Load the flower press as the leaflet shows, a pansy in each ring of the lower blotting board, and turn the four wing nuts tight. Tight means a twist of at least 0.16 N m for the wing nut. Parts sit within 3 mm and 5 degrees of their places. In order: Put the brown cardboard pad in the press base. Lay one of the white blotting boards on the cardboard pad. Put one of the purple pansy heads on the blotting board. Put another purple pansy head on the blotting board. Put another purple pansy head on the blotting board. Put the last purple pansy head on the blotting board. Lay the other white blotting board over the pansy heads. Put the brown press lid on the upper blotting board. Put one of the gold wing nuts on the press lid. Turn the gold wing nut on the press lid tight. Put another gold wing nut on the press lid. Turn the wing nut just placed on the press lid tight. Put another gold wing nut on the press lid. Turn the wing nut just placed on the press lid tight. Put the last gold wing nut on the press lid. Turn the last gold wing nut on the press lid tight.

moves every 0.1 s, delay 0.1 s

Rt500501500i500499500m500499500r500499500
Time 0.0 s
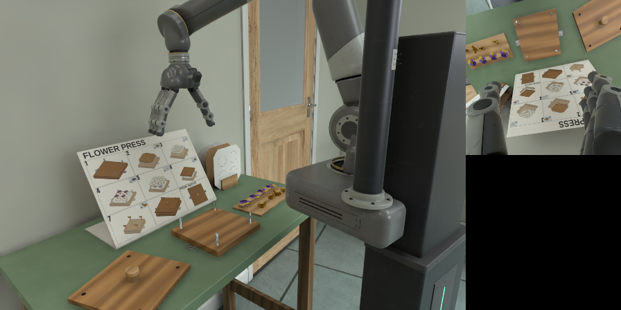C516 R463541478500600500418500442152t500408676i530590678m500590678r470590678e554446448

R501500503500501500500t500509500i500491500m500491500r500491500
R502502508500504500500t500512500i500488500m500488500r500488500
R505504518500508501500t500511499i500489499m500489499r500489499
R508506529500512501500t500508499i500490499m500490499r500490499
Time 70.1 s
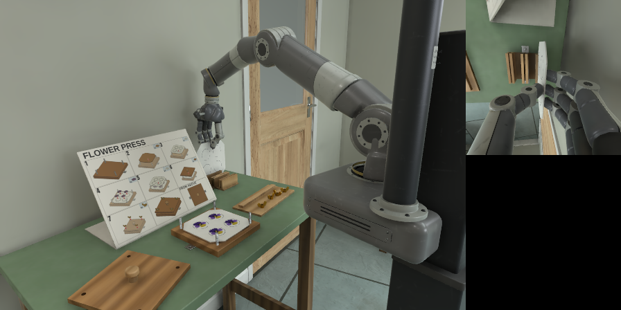C516 R476575569492599507424489564000t500489675i530509677m500508678r470508678e533487483

R512469487500494504500
R523479476499489508500
R528487470499487510500
R529492469499486510500e536462479
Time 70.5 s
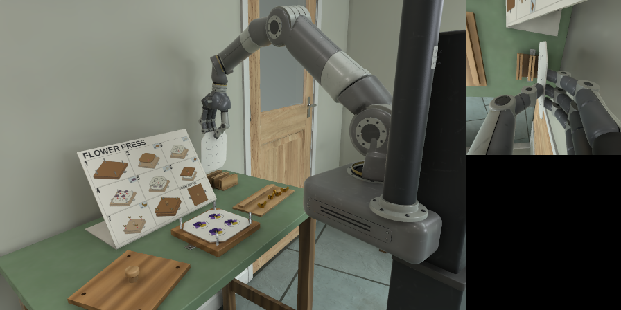C516 R484565560481598505417481553000t500489675i530509677m500508678r470508678e546470475

R529495468499485510500
R529495468498485510500
R529495468498485511500
R528497469498485511500
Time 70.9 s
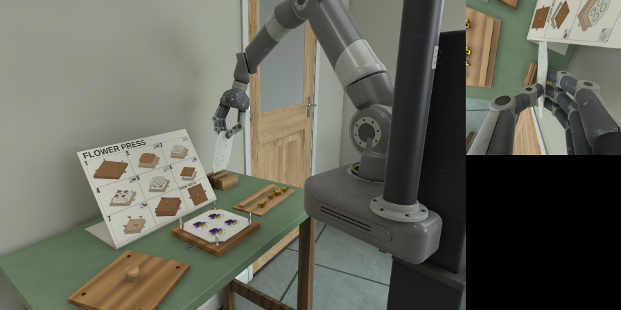C516 R497563546465594497411468533000t500489675i530509677m500508678r470508678e562458467

R524498468498485510500
R520499468498485510500
R517500468498485510500
R514502467498485511500
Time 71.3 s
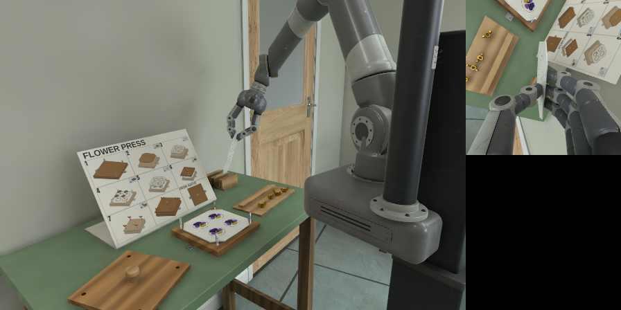C516 R506562531452587487412454513000t500489675i530509677m500508678r470508678e573452462

R510504466498485511500
R506505466498485510500
R502507466498485510500
R498509466498485511500t500518492m500488495r500489495
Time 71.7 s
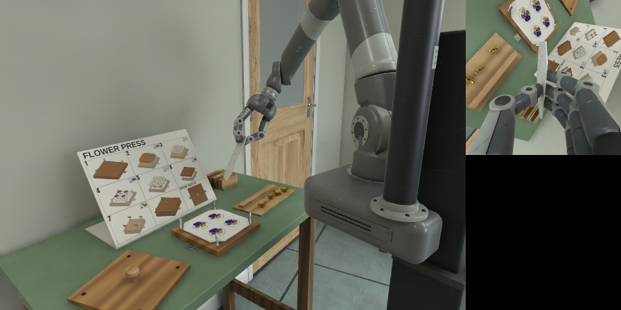C516 R509564516444578474420440495000t500489675i530509677m500508678r470508678e578451461

R494510465498485511500
R491512464498485510500
R487514463498485510500
R485514462499485511500
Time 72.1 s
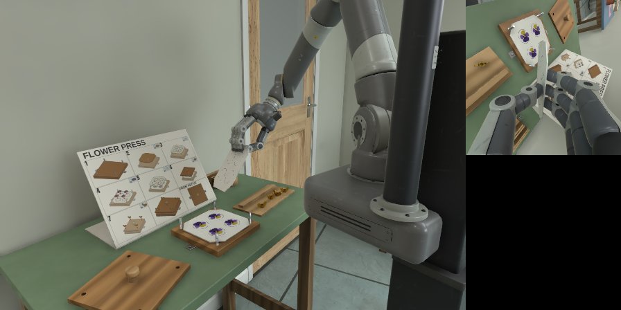C516 R505569499440568458434428479000t500489676i530509677m500508678r470508678e580453465

R484515463499485511500
R483515463499485510500
R482515463499486510500e492514520
R482515463499486511500
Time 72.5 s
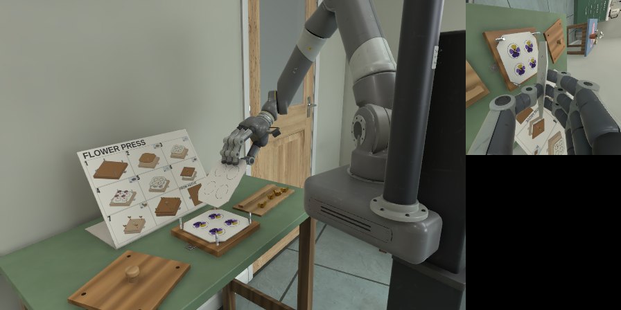C516 R498576482441558444452419467000t500489676i530509677m500508678r470508678e578458474

R485514467499487509500
R488514474499490507500e498517521
R493513485499494504500e503516519
R498512495e505512515
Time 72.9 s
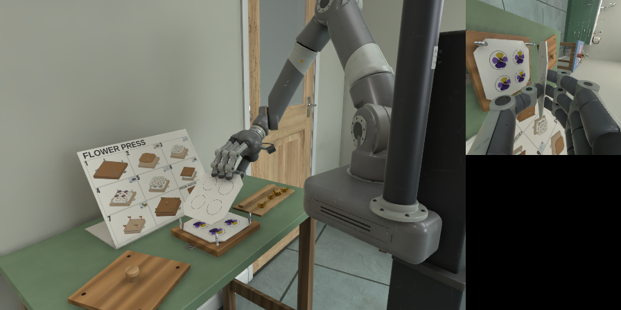C516 R492582470444550434467414462000t500489676i530509677m500508678r470508678e576466483

R500507500e503506508
Re501501502
R501500500
hold
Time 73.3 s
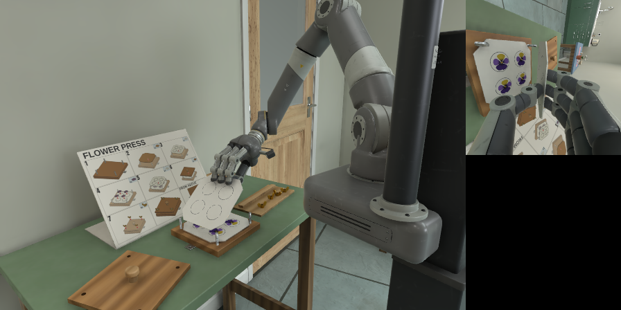C516 R492584470445550434467414462000t500489676i530509677m500508678r470508678e577467485

hold
hold
R499504499501500502500
R498508499502500503500e506508509
R499514499e510514514
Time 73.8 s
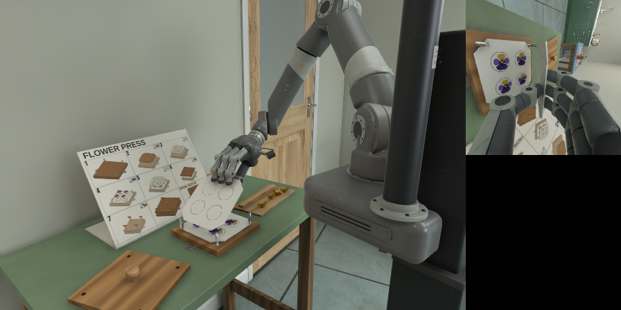C516 R492585470444550434469413461000t500489676i530509677m500508678r470508678e578469487

R500517499501500501500e510518517
R500514500e509515514
R500509501e507510510
R500504500e503505505
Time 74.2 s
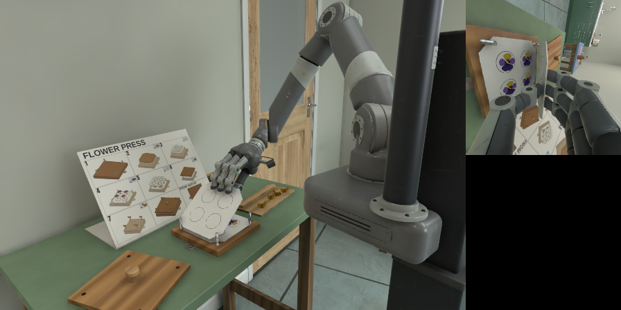C516 R492591470443550435470413460000t500489676i530509677m500508678r470508678e582475493

Re501501501
Rt500517492i500493497m500487494
hold
Rt500513494i500495498m500490495r500491496
R502504502t500504499i500498500m500497499r500497499
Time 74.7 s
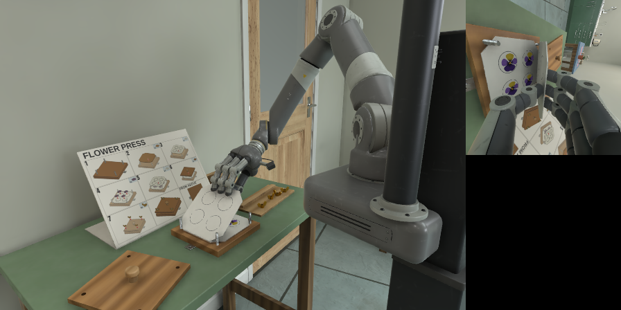C516 R492592470443550435470413460000t500489676i530510677m500508678r470508678e582476493

R504510505t500499500i500501500m500501500r500501500e507511509
R506514507t500498500i500502500m500502500r500503500e513518514
R506516507t500497500i500503500m500503500r500504500e515521515
R506518506t500496500i500504500m500504500r500504500e515523515
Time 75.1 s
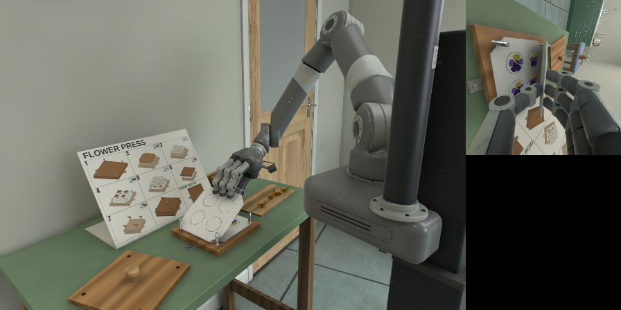C516 R494597472443550435470413460000t500487676i530512678m500510678r470510678e587482499

R505519506t500494500i500505500m500506500r500506500e514523514
R504519505t500496500i500503500e513523513
R504517504e512521511
R504513504e511517508
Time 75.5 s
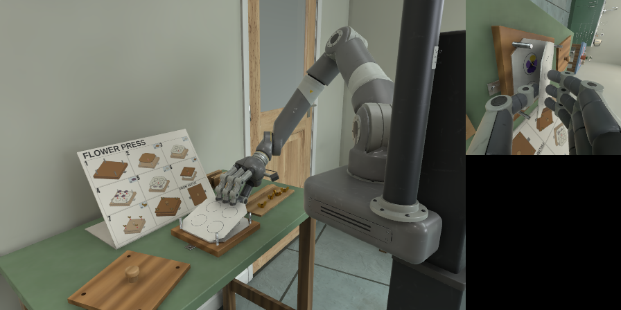C516 R496605474443550435470413460011t500482676i530516678m500516678r470515678e593493505

R504508505r500501500e509512505
R504504505e505505502
R505501506e503501500
R506500506
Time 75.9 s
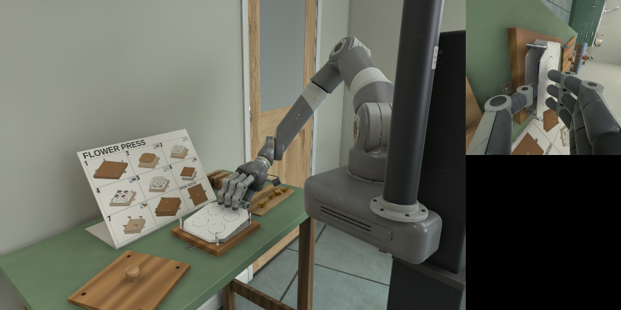C516 R497608476443550435470413460012t500481676i530516678m500517678r470516678e596496506

R506500506
R505500506
R505499507
R507496508
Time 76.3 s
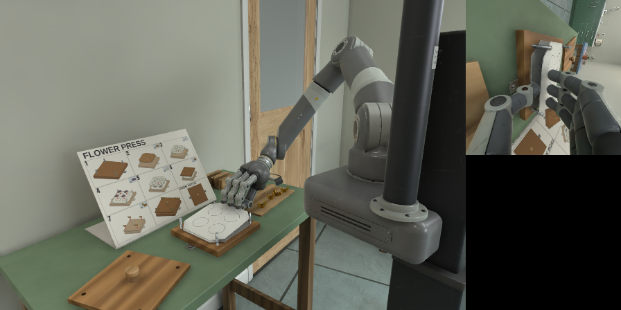C516 R500609479443550435470413460012t500481676i530516678m500517678r470516678e597496506

R508492509
R507484508
R505476505
R503477503
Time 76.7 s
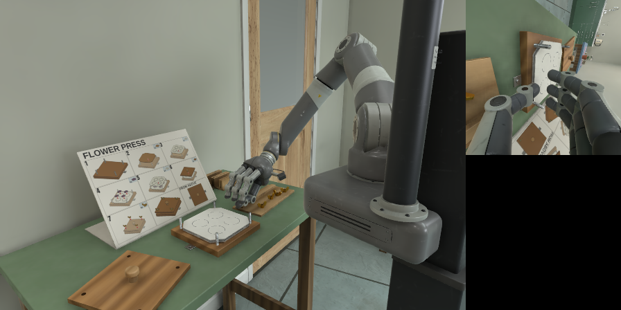C516 R503603483443550435470414460012t500481676i530516678m500517678r470516678e600490502

R502484502
R500492501
hold
hold
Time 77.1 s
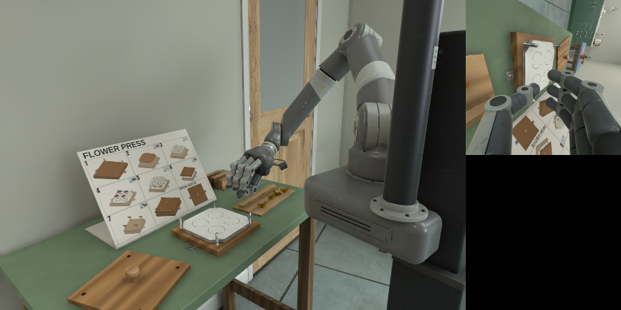C516 R504597484443550435470414460012t500481676i530516678m500517678r470516678e601487500

hold
R499495500t500496499i500504500m500504499r500504500
R496490498500502498500t500488499i500513500m500512499r500512500
R486492493499506495500t500480500i500518500m500517500r500518500
